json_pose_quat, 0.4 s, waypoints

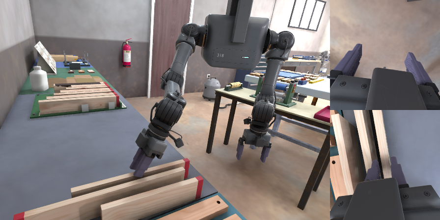R 703 -396 91, 24 -40 -88, -85 -53 0, 26. L 460 53 26, 0 0 -100, 0 -100 0, 94. Base. Camera 1206 -301 489, -93 -4 -35, -7 99 7
{"right": {"position": [0.703, -0.396, 0.091], "rotation": [0.119, 0.848, -0.472, 0.210], "gripper": 0.026}, "left": {"position": [0.460, 0.053, 0.026], "rotation": [0.000, 1.000, 0.000, 0.000], "gripper": 0.094}, "base": [0.000, 0.000, 0.000]}

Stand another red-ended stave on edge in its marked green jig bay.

{"right": {"position": [0.703, -0.396, 0.089], "rotation": [0.119, 0.848, -0.472, 0.212], "gripper": 0.000}}
